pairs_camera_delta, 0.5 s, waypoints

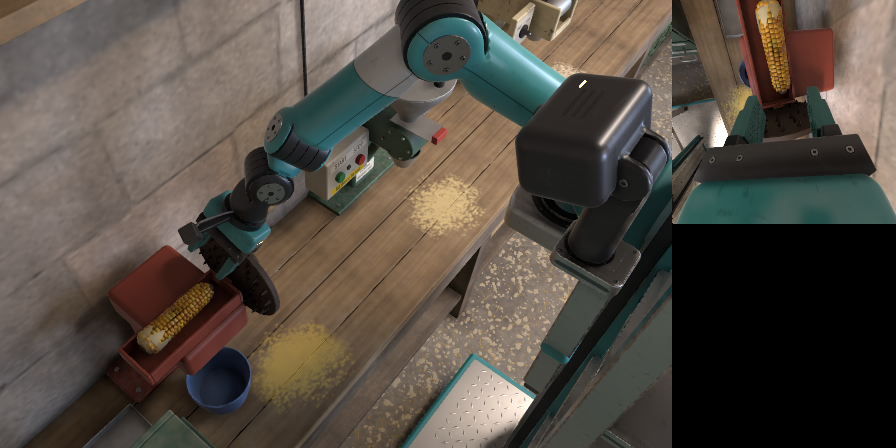R -197 51 984, -54 63 56, -72 -68 8, 53. Camera 1237, 1 -61 -79

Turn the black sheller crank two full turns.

position x=+73 y=-99 z=+42 rotation rx=-12.8 ry=-1.4 rz=-2.8 grip=+5
